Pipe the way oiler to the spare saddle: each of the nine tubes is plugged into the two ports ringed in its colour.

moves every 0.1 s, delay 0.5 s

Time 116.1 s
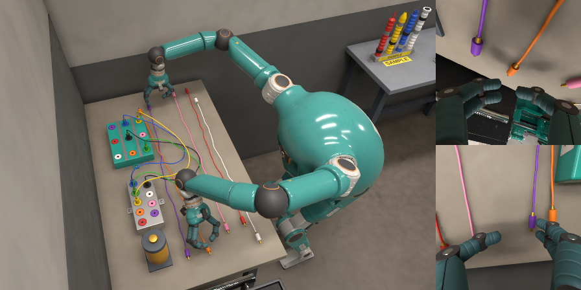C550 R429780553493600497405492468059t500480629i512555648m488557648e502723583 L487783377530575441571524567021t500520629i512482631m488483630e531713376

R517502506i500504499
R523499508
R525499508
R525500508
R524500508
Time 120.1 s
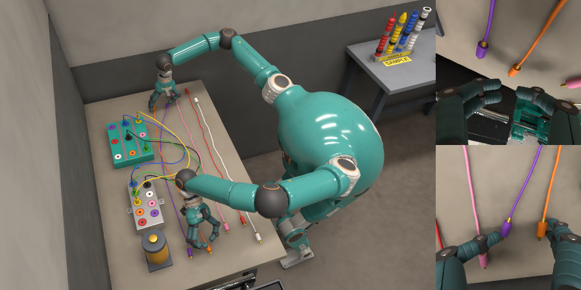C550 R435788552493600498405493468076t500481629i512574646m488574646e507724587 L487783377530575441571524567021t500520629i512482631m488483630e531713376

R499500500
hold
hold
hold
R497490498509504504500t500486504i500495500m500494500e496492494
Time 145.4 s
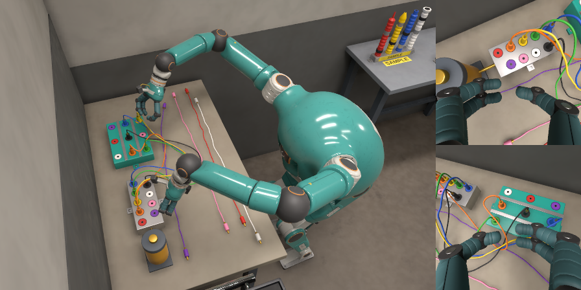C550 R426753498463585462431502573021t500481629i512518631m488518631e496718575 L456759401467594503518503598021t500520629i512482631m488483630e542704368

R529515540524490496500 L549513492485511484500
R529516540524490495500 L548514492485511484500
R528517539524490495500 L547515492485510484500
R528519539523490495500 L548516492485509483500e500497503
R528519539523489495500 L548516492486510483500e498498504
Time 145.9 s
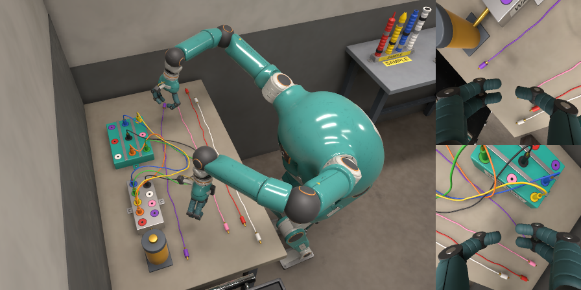C550 R442758522474597496418480553021t500481629i512518631m488518631e502717581 L483764396494598481540520590020t500519629i512482631m488483630e548700365

R528520538523489496500 L547517492486510484500e495500504
R527521535523490496500 L544518493486509485500e491503505
R524522532521492496500 L540520494488508486500e487506508
R517523523515494497500 L528522495491506489500
R510522513510496498500 L516521497494504493500
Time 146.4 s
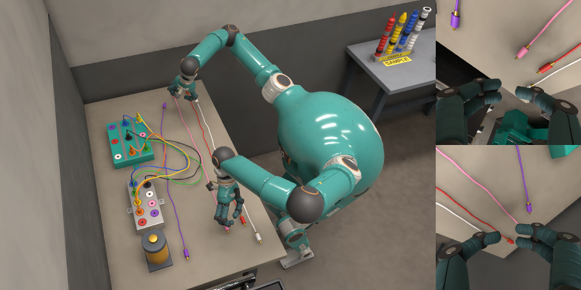C550 R458768544479592534408470525021t500481629i512518631m488518631e508720588 L510771391515587454563527573020t500519629i512482631m488483630e549699365

R504515505505498499500 L507514499497502496500
L502505500
hold
hold
R500510499 L500510500
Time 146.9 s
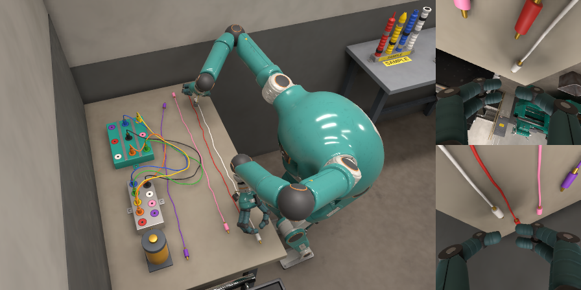C550 R470779561476576561404471499021t500481629i512518631m488518631e515723593 L530781387525570433579524556020t500519629i512482631m488483630e545701368

R501520499 L500519500500501500500
R501522499 L500520500500501500500
R501518499 L500516500
R501512500 L500511500
R500507500 L500507500
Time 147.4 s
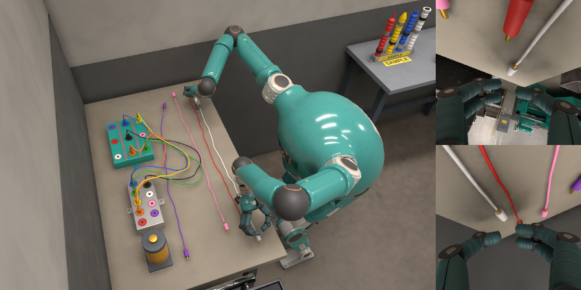C550 R470782562476574562404471497021t500481629i512518631m488518631e514724593 L531783387526569432580524555020t500519629i512482631m488483630e542704369

R499506500 L499505500t500501501
L499505500
Rt500498502
Lt500503502
Rt500502502i500496500m500496500 Lt500497502i500504500m500503501
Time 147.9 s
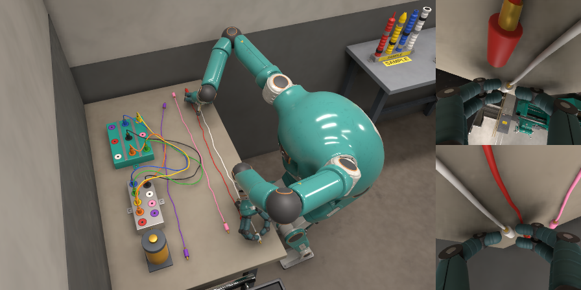C550 R471791561476574563404472497019t500482628i512518631m488518631e511725591 L531791387526568432581523554019t500518628i512482631m488483630e538709370

R498502501t500504501i500495500m500495500 L499503500t500496501i500505500m500504501
R497501501t500504501i500495500m500495500 L498502500m500505500
Rt500504500i500495500m500495500 Lt500496500i500505500m500505500e498498504
R499501501i500495500m500495500 L499503500t500497500i500505500m500505500
Rt500498500i500499500m500495500 Lt500499500i500505500m500505500
R500502501t500503498i500496498m500497498 L500504500t500502500i500505500m500506500
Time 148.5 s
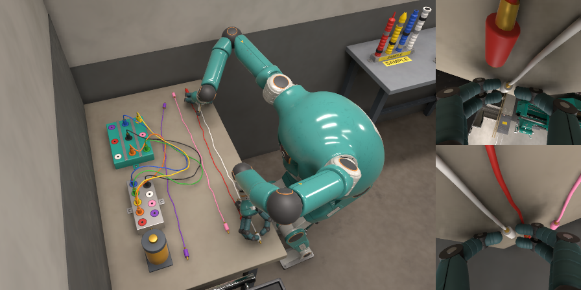C550 R471791561477575562404473497018t500483629i512518630m488518631e511725591 L531791387526569432581523554018t500517629i512481631m488483630e538709369

Rt500512492i500489493m500491494 Li500505500
Rt500520485i500483489m500486490 Li500505500m500506500
R499501500t500521484i500480487m500485490 Li500505500m500504500
Rt500520485i500476485m500490494
Rt500519486i500474483m500493497 Li500506500
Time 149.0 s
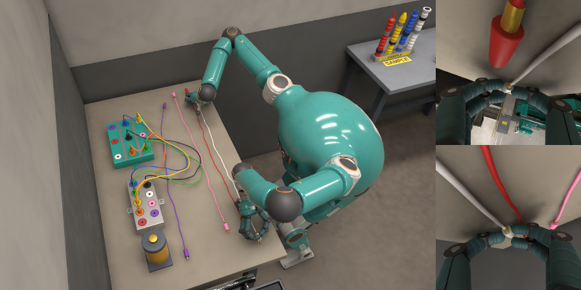C550 R470791562476574562404472497008t500486629i512512631m488511631e511725592 L531791387525568432581524554009t500513630i512485631m488488631e538708370

Rt500520486i500473483m500493497
Rt500520485 L501504501
R500500500i500472482m500492495 L501502501t500499499i500501499
R500499501 L501501501t500490494i500508496m500507496
L501501500t500482488i500515491m500513491
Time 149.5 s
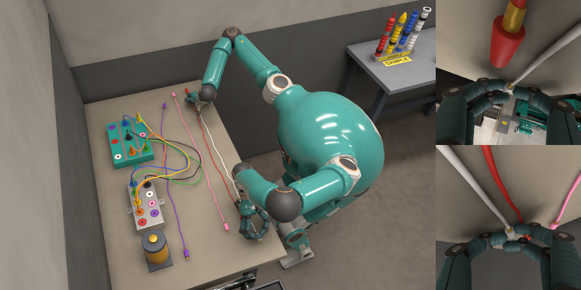C550 R470791562476574562404471497000t500490627i512515632m488499623e512725592 L531791387525568432580524554007t500515630i512487631m488495630e538708370

Rt500518487i500473483m500494497 Lt500478483i500520487m500517487
Rt500515490i500475486m500497499 Lt500480485i500521487m500512491
Rt500512493i500478488m500499500 Lt500482488i500521488m500510493
Rt500510494i500481489m500501501 Lt500481486i500523486m500511492
Rt500511493m500501500
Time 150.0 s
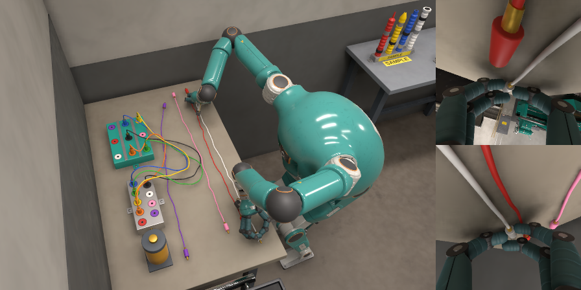C550 R470791562476574562404471497000t500491629i512515633m488497625e512725592 L531791387525569432580524554004t500513629i512487630m488497630e538708370

Lt500480485i500525485m500512491
Lm500511491
R499498500 L500498499
R499489500 L499490500
R499478499499501500500 L497481501501500501500t500481487i500524485m500510492
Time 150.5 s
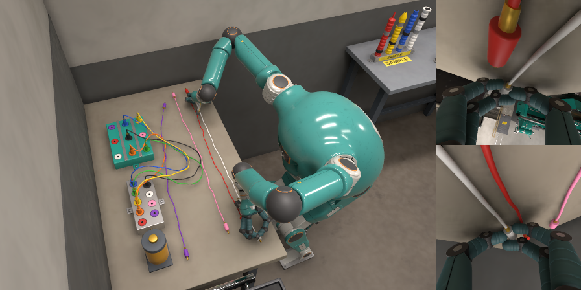C550 R470791562476574562404471497000t500489630i512513633m488498626e512725592 L531791387526569432581524554000t500510628i512486631m488504627e538708370

R498466498493503501500 L491472503506498506500t500484489i500522487m500507494
R493459494486506503500 L483467506510495511500t500486491i500521488m500506495
R482461485482507503500 L473469510514493514500e526484488
R471469475481508503500 L463474513516493515500e519489492
R465478468481508504500 L457478515517493516500e513494494
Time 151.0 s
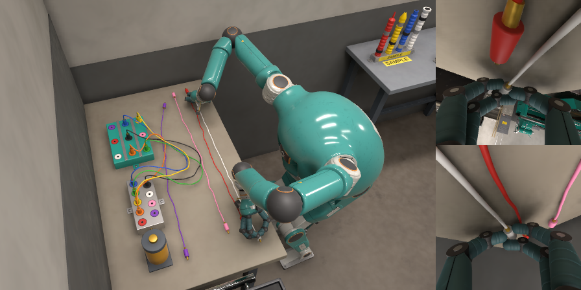C550 R470789562476574562404472497000t500490630i512513633m488499626e512725592 L531789387526569432581524554000t500509628i512486631m488505627e539707370

R463484465481508504500t500512492i500482488m500499499 L456481516517493517500e508500494
R462486465480507504500t500514490i500480487m500497498e481491483 L457482516516492517500t500485490i500522487m500507494e503509491
R462487465480507505500t500516488i500478485m500495497e483491483 L457483515516492517500t500483488i500523485m500509492
R462487465480508505500t500518486i500476483m500494495e484492483 L457484515517493517500t500481486i500525484m500510491
R463488464480508504500t500520484i500475482m500493495 L457484516517493517500t500480485i500526483m500511490
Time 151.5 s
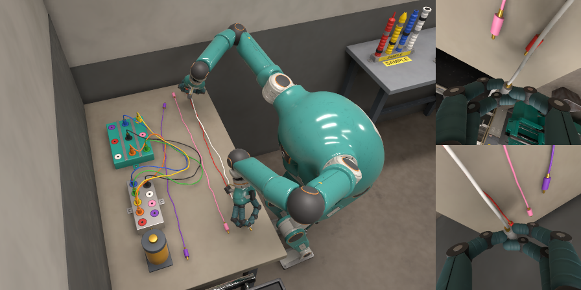C550 R463770555478587544406469515000t500490630i512513633m488499626e515722593 L519775392516585449570526566000t500509629i512486631m488505627e550699364

R463488464480508505500t500522482i500473480m500492493 L456486517517493517500
R464489464480507505500m500492494 L456487517517493517500i500526482
R465491463480507504500t500521483 L456489517517493517500
R465492461480508504500 L456490517517492517500
R466494460480508505500 L455492517517492517500e493508500
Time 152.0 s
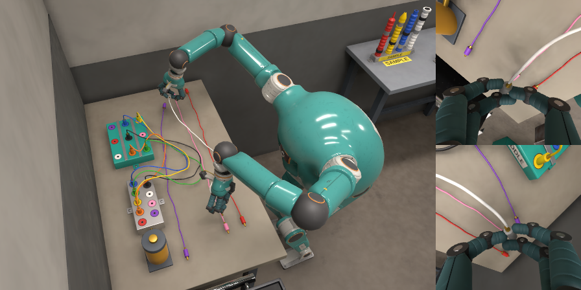C550 R443762535476596513412473539000t500490630i512513633m488498626e505718584 L495765401492597479552522583000t500509629i512486631m488505627e552701361

R468496458480508505500 L455493517516493517500e492508501
R470498457480508505500 L456495517516493517500e490510502
R472500456480508505500 L455496518517493517500
R474504455480507504500 L455496518517492517500
R475506454480507504500e487509482 L456499517517492517500
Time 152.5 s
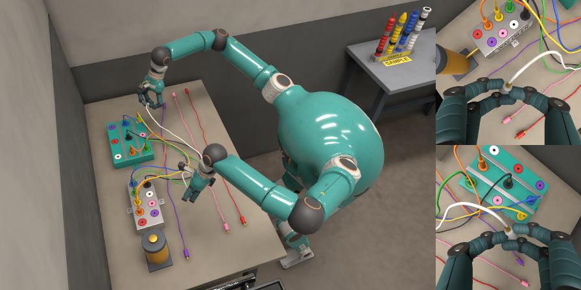C550 R423756514469593481421486560000t500491630i512513632m488497625e496717574 L470758411463593506534507594000t500509629i512486631m488505627e550706360

R476508453480508505500e488510482 L463512515515493516500
R479512455480508505500e488514483 L473527512513495513500
R485526466481507504500e492518492 L486538507508497508500
R491536479484506504500t500523480i500473483m500491494e495519499 L496542503
R497536491491503502500 L500536504t500482487m500510491
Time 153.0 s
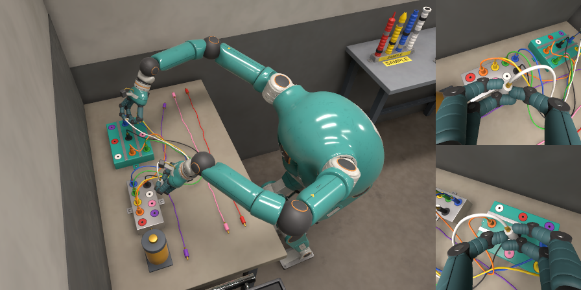C550 R407755489458578454431505573000t500491630i512513632m488497625e488721564 L445755421435572525521486597000t500509628i512486631m488505627e543712362

R500529498497501501500t500521482i500474484m500492495 L500527505t500483488i500521489m500508494
R500516500t500518486i500477487m500495497 L500514503t500484489i500519490m500506495
Rt500515488i500479489m500498498
Rt500512491i500482491m500500499 Lm500507494
Rt500512492i500483492m500501500
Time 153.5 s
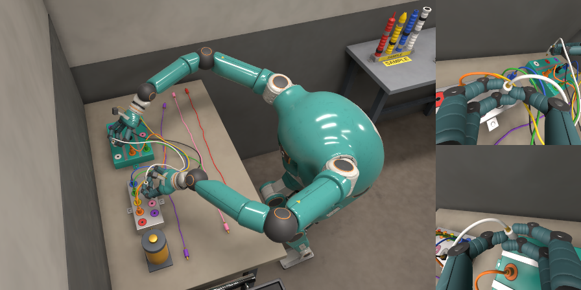C550 R396764469445556438441527576000t500491630i512513632m488497625e483729557 L432768426421553530517472594000t500509628i512486631m488505627e537724363

hold
hold
hold
hold
R502502501495500500500 L500502500500500497500
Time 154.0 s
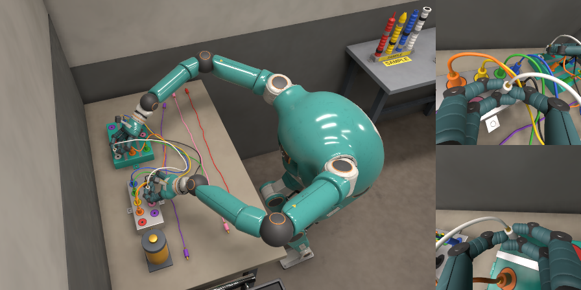C550 R396772468444554437441528576000t500491630i512513633m488497626e482732557 L432775427421553530517472594000t500509629i512486632m488505628e535729363

R503504501490500501500 L501503500500500494500
R502504502493500501500 L501503501
R500503501 L500503500
R500503499 L500504499
R500506499 L500505499
R500508500 L500507500e500501500
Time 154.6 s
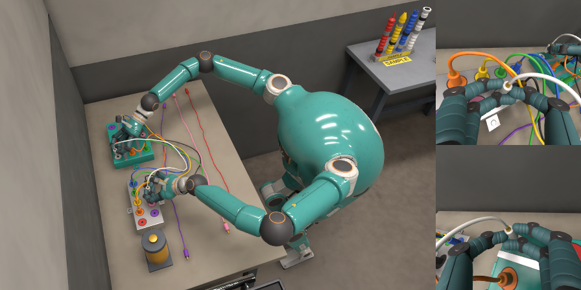C550 R396773468444551434441532574000t500491630i512514634m488498626e482733558 L432776427422555530516472594000t500509629i512486632m488505628e535729363

R500509501 L500509500
Rt500513490i500481490m500498499 L500508500t500483488i500521489
R500507500t500515488i500479489m500496498 L500507500500500499500t500481485i500522487m500509492
Rt500518486i500478487m500494497 Lt500480483i500524485m500511490
Rt500520484i500476485m500493495 Lt500479483i500525485m500512490
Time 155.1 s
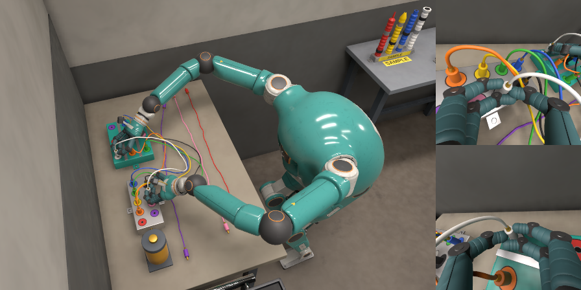C550 R397775468444547432441534573000t500491630i512514634m488498626e483735560 L432778427424557530516471594000t500509629i512486632m488505628e534728364

R500506501t500522482i500474484m500492494
Rt500523480i500472482m500491493
Rt500523479m500490493
hold
hold
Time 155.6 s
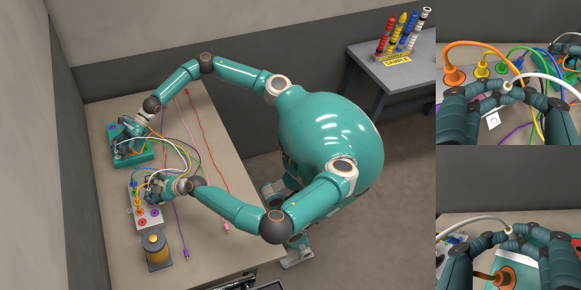C550 R397775468443547432441534573000t500491630i512513633m488497626e483736560 L433779427423557530516471594000t500509629i512486632m488505627e534728364

hold
R499510501500497498500 L499508499501497498500
R499513501499495497500 L499510500502495497500
R499514501499500497500 L500512500501500497500
R499514501500506498500 L500513499500506498500
R500514501500509499500 L500514498500509498500
R501514500500506499500e500484494 L499513498500507498500
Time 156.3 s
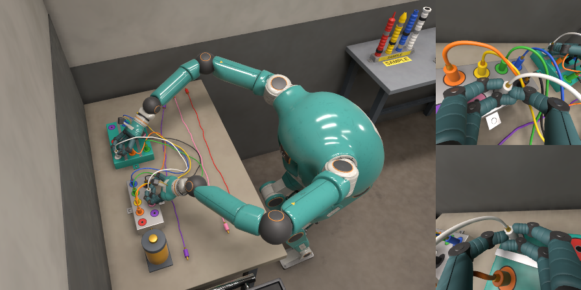C550 R397775468444547432441534573000t500492630i512513633m488496626e483736560 L433779427423557530516471594000t500509629i512486632m488505627e534728364

Re500493497
hold
hold
hold
hold
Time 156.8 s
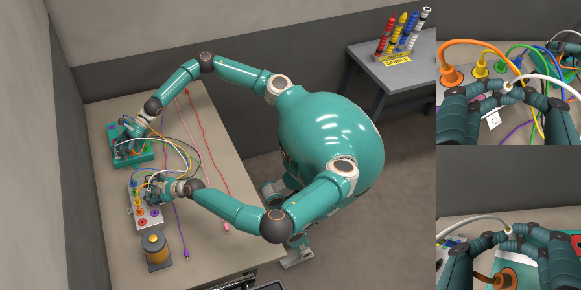C550 R396776468440546435446536576000t500491630i512513633m488496626e482734558 L433780428426557536521469593000t500509629i512486632m488506627e534728365

R500514501501501497500
R500514501504503495500 L500513497496502493500e497497505
R500515501508505492500 L500513496493504487500e493496510
R499515503510503491500 L500512497491501484500
R500515504511498490500 L501511498491498484500
R501515504512499489500 L501512497493503489500
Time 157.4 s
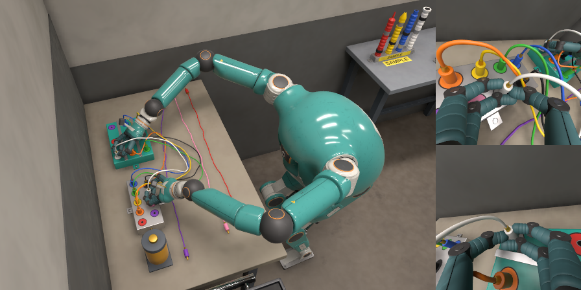C550 R396776468440546435446536576000t500492630i512513633m488496626e482732558 L433780428427557537522469593000t500509629i512486632m488506627e534727365

R502515503511504490500 L501513497497509495500
R502517503508508493500e498490487 L502514497499503498500
R502518503504508495500e499492491 L502515497499491498500
R502519504503500497500 L502515498499485497500
R501517504502490498500 L502514498499484496500
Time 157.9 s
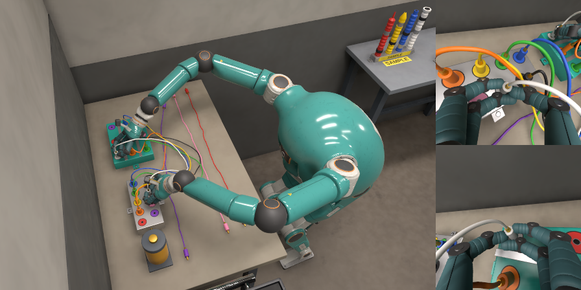C550 R396777468445561443451532581000t500491630i512513633m488496625e481729554 L433781427441575530519477595000t500509629i512486632m488506627e530724371

R501517505502485497500 L502507498
R500516506503486497500 L502499498499499496500
R501514504504495496500 L502500497499504497500
R501510503506505495500 L502504497500506499500
R501504504507504495500 L502506497500508499500t500478482i500526483
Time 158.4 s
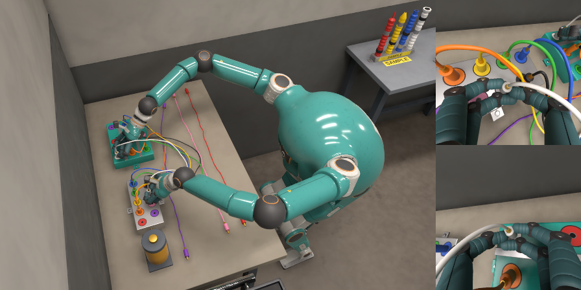C550 R397778468446568451457528586000t500491630i512514633m488495625e480726549 L433781427439575525512477597000t500509628i512486632m488506627e530722373

R501499504507497495500 L501507496500510499500
R501501504504498496500 L501507496499507499500
R501505503501504498500
R501507503501508499500 L502507497
R501508503501510499500
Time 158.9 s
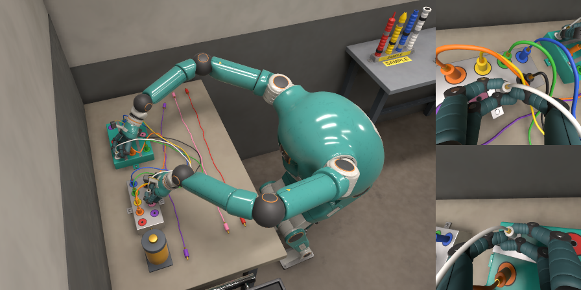C550 R397778469453572449449526582000t500491630i512513634m488495625e480729549 L433781427441577526513478597000t500509629i512486633m488506627e529721374

R501508503501508499500e501492498
R501508503
hold
hold
R501506503t500522481i500475484m500493495 L501505498t500480484i500524485m500509491
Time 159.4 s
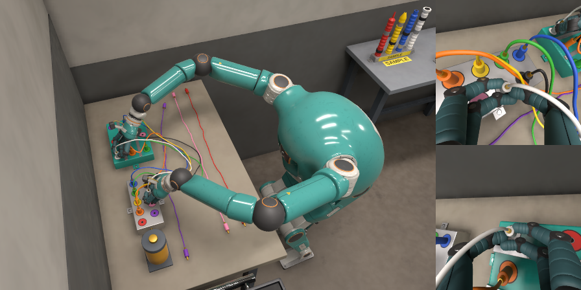C550 R397778469454575453454524585000t500491630i512514634m488495625e479727546 L433781427443577530521478595000t500509629i512486632m488506627e529724372

R500503502t500512490i500484489m500504500 L500503498t500490492i500514491m500497497
R499500501t500496498i500498495m500517504 L500501498t500504499i500502497m500483502
R499496501t500490499i500504496m500518504 L500498498500500499500t500510501i500496498m500482502
R499493502t500489500i500504497m500519505 L500494498t500511501i500496499m500482503
R499488502t500491501i500505499 L500490499t500510502i500495499m500488502
R502480504t500496500i500502500 L502483498t500504501i500498500m500491502
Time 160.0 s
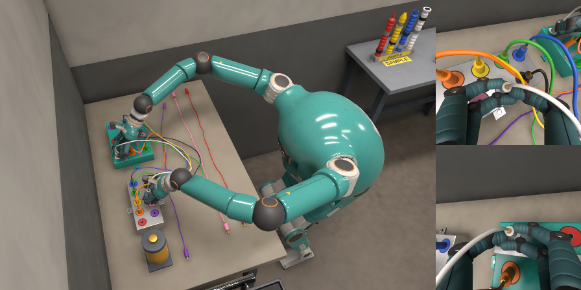C550 R397778469451575456458524587000t500491630i512514634m488495625e480725545 L433781427444577530521478595000t500509629i512486632m488506627e529724372

R505469505 L505475497m500496501
R508459508502499499500 L508467496m500499500e509481497
R510455512505497498500 L510462495499500499500t500498499
R514460521511494497500t500501500 L513463493494503495500
R517471532517490495500e509480503 L517468493489506490500t500499500
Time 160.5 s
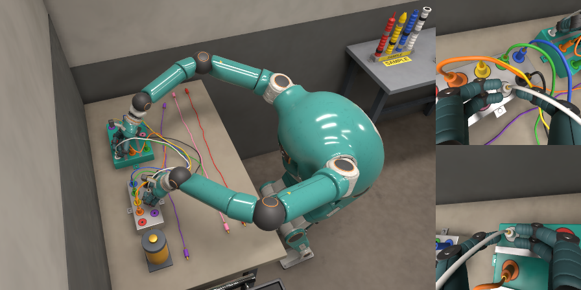C550 R396774470452576456458524588021t500480630i512518630m488517630e480724545 L433778426445578530521478595021t500521630i512482630m488484630e530723372

R518486541519488494500t500501500 L523478491486507488500
R519499545520488494500t500501500 L529488489485508487500
R520506546520489494500 L532498487485508486500
R519506545520489494500 L533504486485507486500
R519507545520488493500 L533507487485507486500
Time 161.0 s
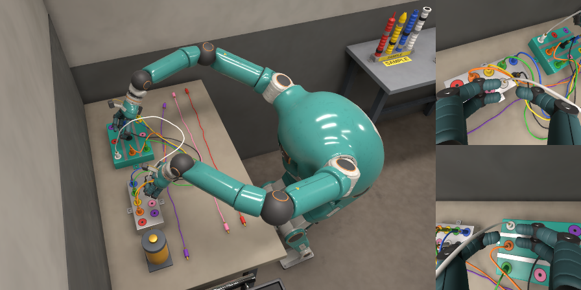C550 R403754477457582463453515587022t500479629i512518630m488518630e483716548 L438759423449582527523483596021t500520629i512481630m488482630e534714371

R519509545520488493500e508496513 L532508487485508486500
R519510546520489494500e509496515 L532510488485508486500
R520511545519489494500e509498516 L533511488484508487500
R520512544519489494500 L532512488484508487500
R519513544520488494500 L531513488485508486500
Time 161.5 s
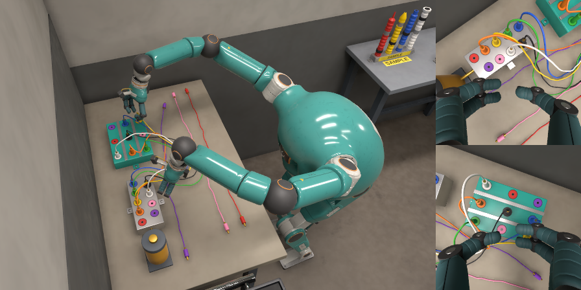C550 R413754502472595488435491576020t500480629i512518630m488518630e487711554 L455756416474596508534502594021t500519630i512481630m488482630e535706375

R519514544520488494500 L531514488485507486500e499495506
R519516544520489494500 L531516488485507486500
R519517543519489494500 L531517489485507486500
R519519543519488494500 L530519489485508487500
R519519543520488494500 L530519488485508487500
